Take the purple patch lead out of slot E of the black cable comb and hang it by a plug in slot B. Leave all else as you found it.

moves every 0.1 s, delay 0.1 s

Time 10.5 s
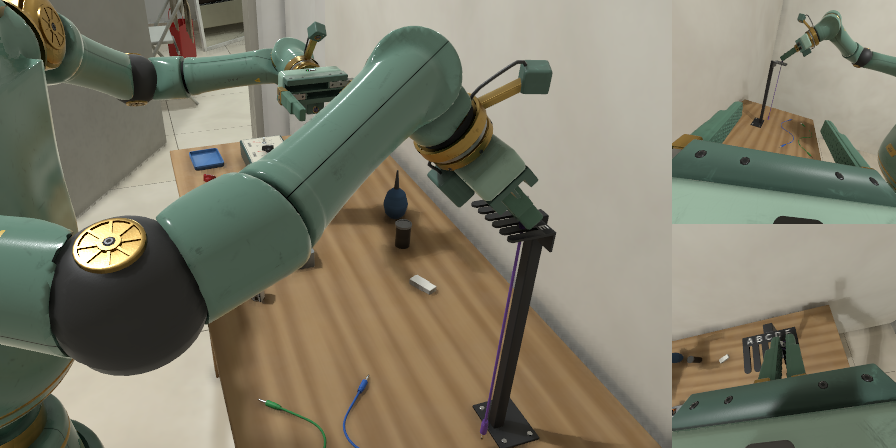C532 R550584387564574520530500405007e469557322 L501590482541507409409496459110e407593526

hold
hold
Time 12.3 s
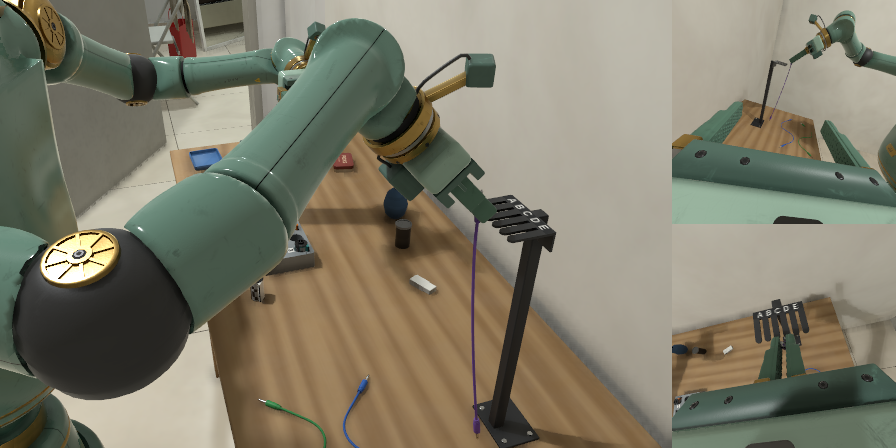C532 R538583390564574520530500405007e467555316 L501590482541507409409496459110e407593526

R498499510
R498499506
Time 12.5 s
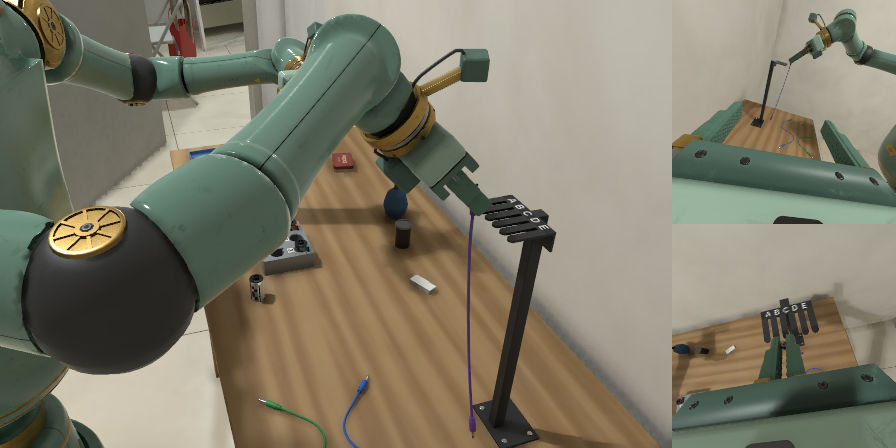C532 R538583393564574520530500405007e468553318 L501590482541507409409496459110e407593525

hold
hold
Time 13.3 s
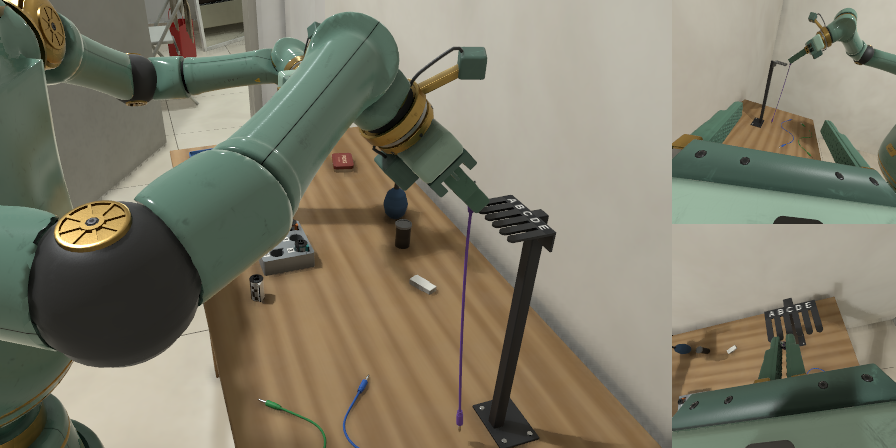C532 R538583394564574520530500405007e468553319 L501590482541507409409496459110e407593526

hold
hold
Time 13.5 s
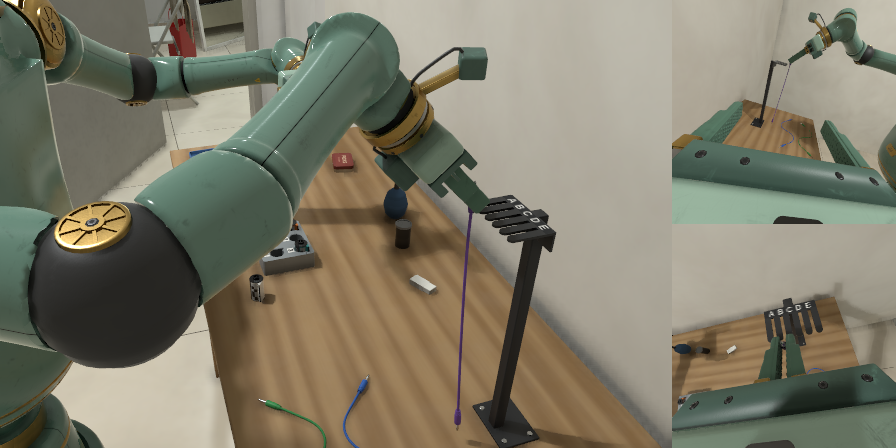C532 R538583394564574520530500405007e468553319 L501590482541507409409496459110e407593526

hold
hold
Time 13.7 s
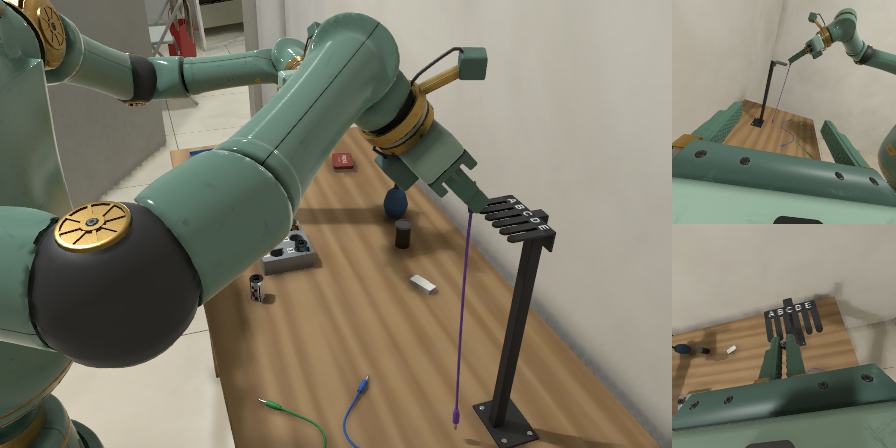C532 R538583394564574520530500405007e468553319 L501590482541507409409496459110e407593526

R501500500
R503500501
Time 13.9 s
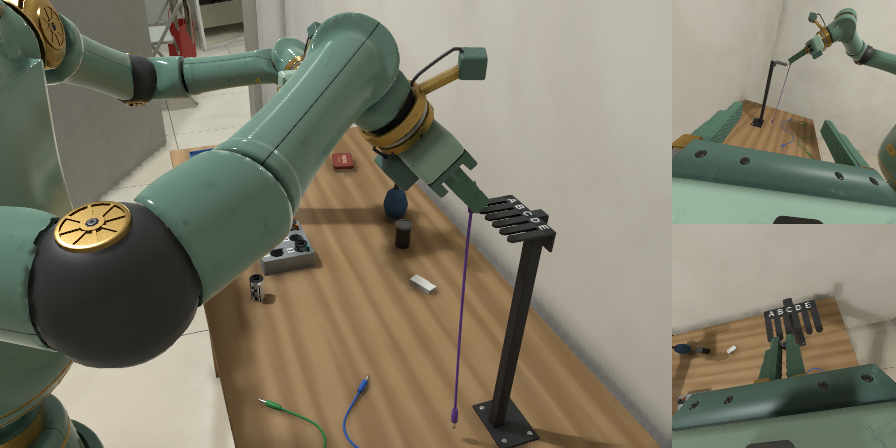C532 R538583394564574520530500405007e468553319 L501590482541507409409496459110e407593526

R506499502
R509499502
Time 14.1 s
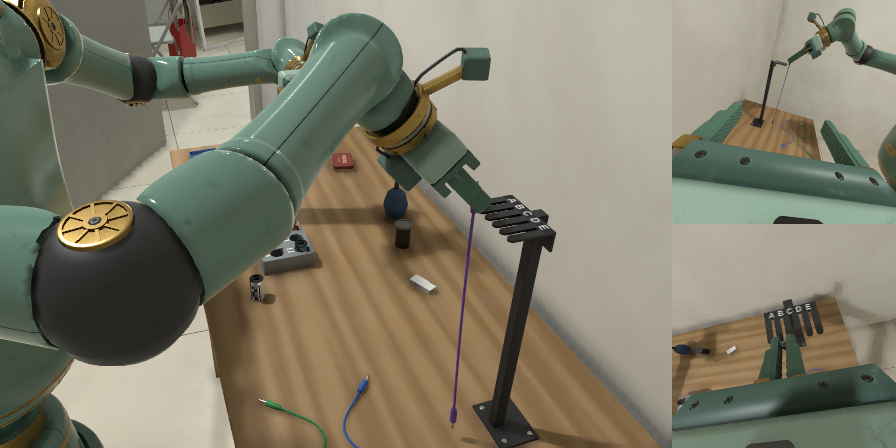C532 R539583394564574520530500405007e468553320 L501590482541507409409496459110e407593526

R512499504
R513499505
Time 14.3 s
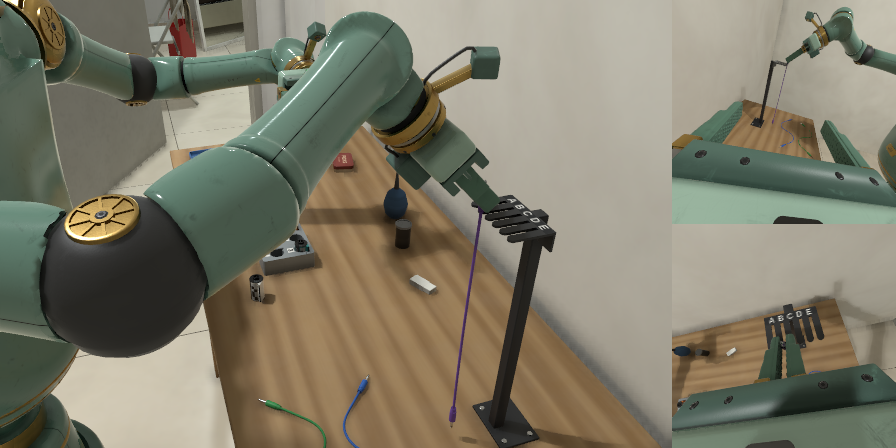C532 R542583395564574520530500405007e469553323 L501590482541507409409496459110e407593526

R512500504
R509501503
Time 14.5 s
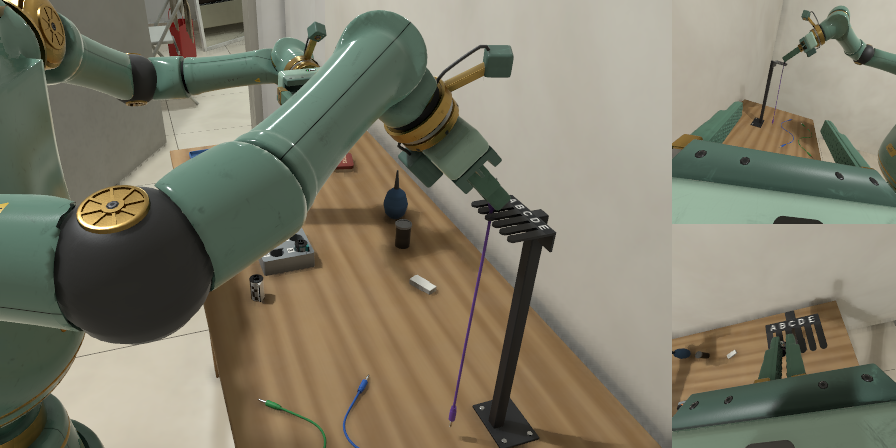C532 R545583396564574520530500405007e469553324 L501590482541507409409496459110e407593526

R505501502
R502502501
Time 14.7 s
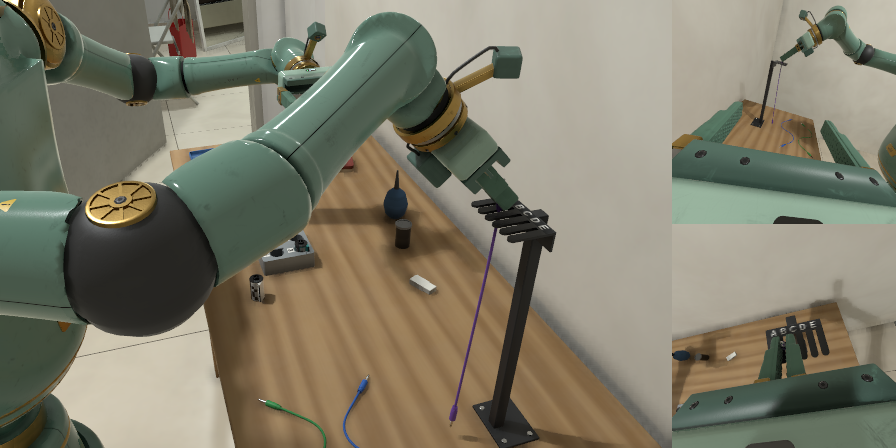C532 R546584396564574520530500405007e469553326 L501590482541507409409496459110e407593526

hold
hold
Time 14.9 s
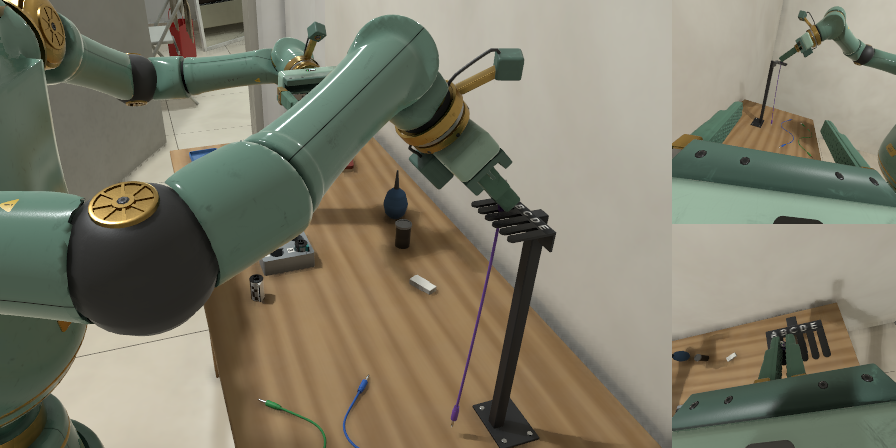C532 R547584396564574520530500405007e469554327 L501590482541507409409496459110e407593526

R500500499500500500521
hold
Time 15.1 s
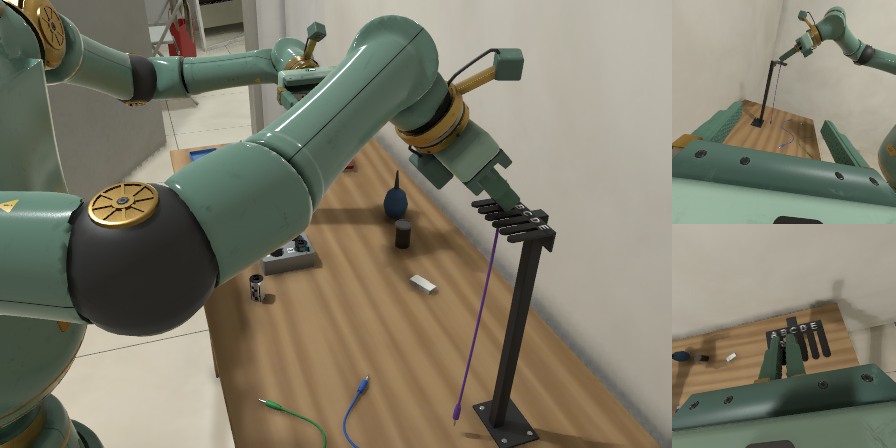C532 R547585396564574520530500405028e469554327 L501590482541507409409496459110e407593526

R499499500
R497497500
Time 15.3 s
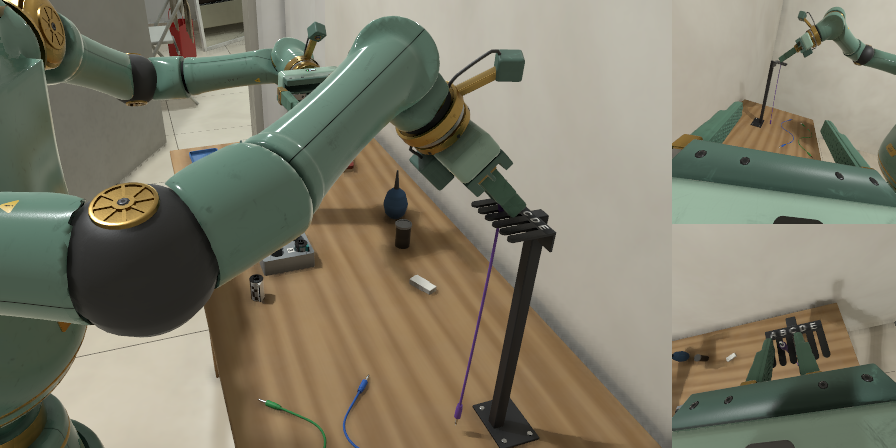C532 R547585396564574520530500405028e469554326 L501590482541507409409496459110e407593526

R495495499500500500507
R491490496
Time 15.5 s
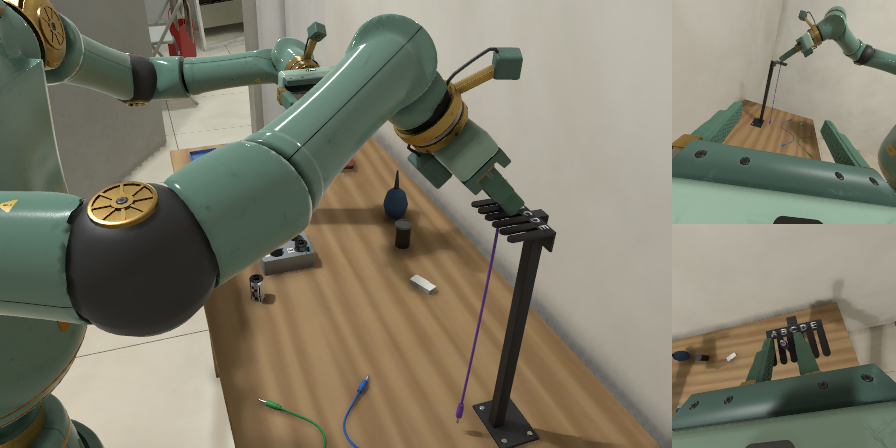C532 R546584396564574520530500405035e469554326 L501590482541507409409496459110e407593526

R486484495500500500508
R478480493
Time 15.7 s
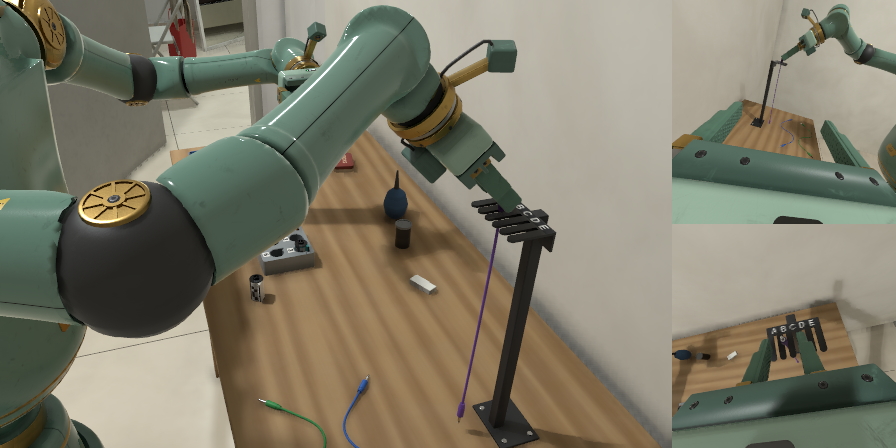C532 R544581395564574520530500405043e469552325 L501590482541507409409496459110e407593526

R471479490500500500509
R466482489
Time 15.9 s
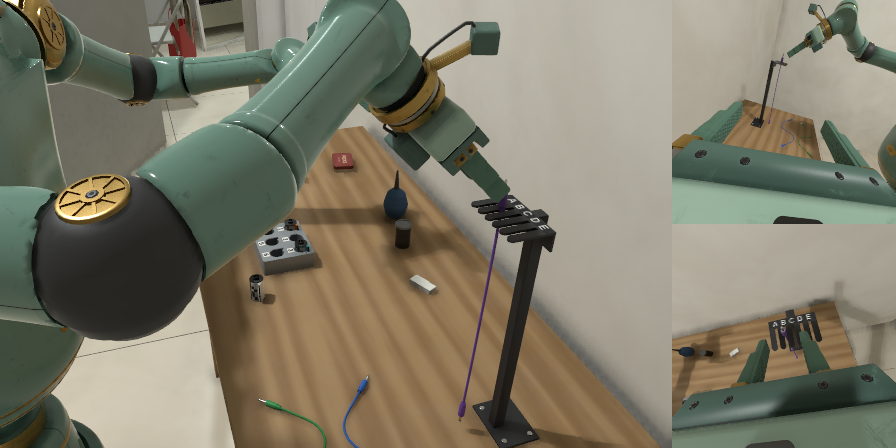C532 R539577394565574520530500405052e468550321 L501590482541507409409496459110e407593526

R463487488500500500506
R465492488
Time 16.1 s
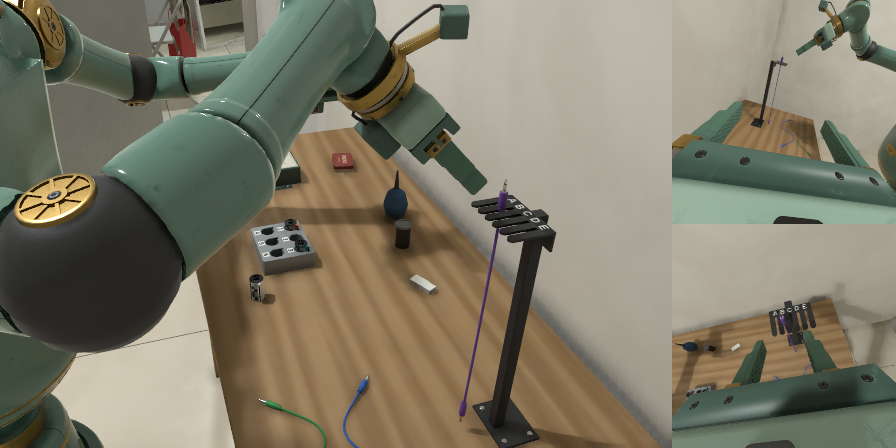C532 R531573391565573520530500405058e467547316 L501590482540507409409496459110e407593526

R470495490
R478497493
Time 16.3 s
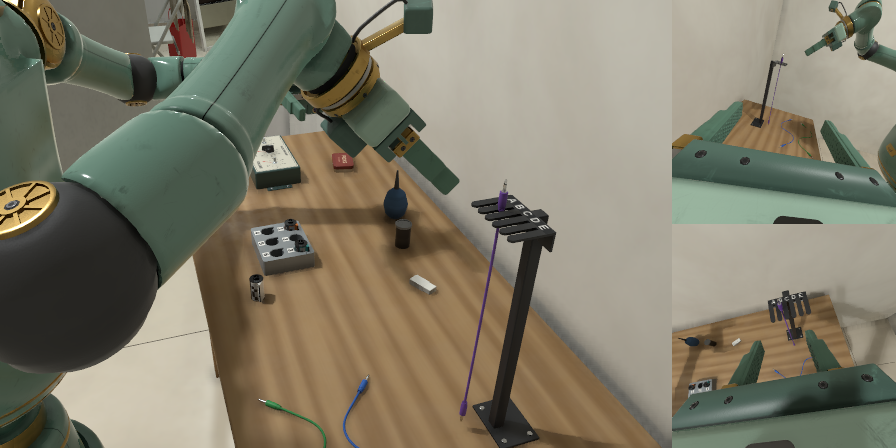C532 R523571389565573520530500405058e465545311 L501590482540507409409496459110e407593526

R486498496
R493499498
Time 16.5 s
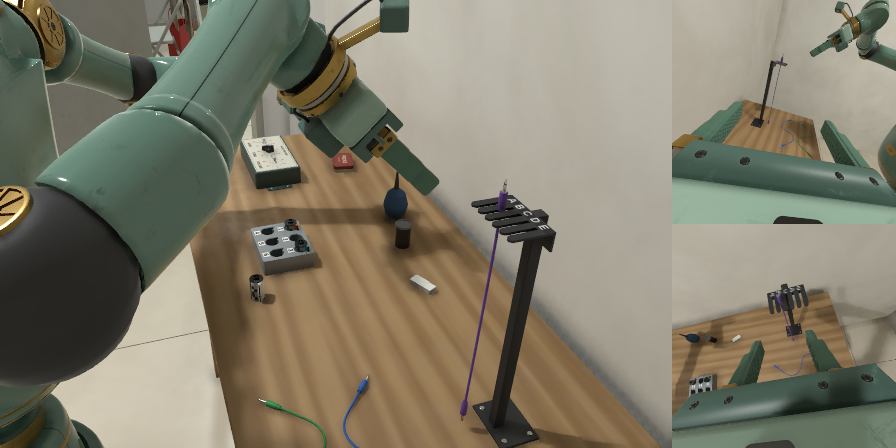C532 R519571388565573520530500405058e464544308 L501590482540507409409496459110e407593525

R497500499
hold
